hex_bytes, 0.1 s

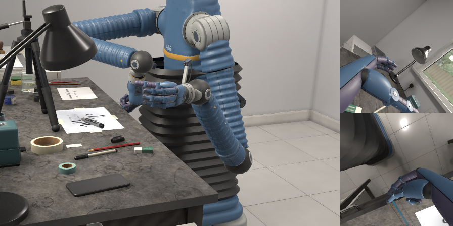R -172 527 1911, -57 50 65, 33 87 -38, 0, tips 15 31 144, 23 47 142, 6 46 142, -9 31 68. L -70 336 1384, -96 -13 -25, -25 0 97, 116, tips 15 27 139, 23 -111 142, 6 -111 142, -11 -111 137. Camera 533, 1 28 96, 100 -4 0

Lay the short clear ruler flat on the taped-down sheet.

8017CC7E87D67FB809FFF8008008008008008007FD7EF7FF80080B7E4800800800800800800000800800800800800800800800800800800800
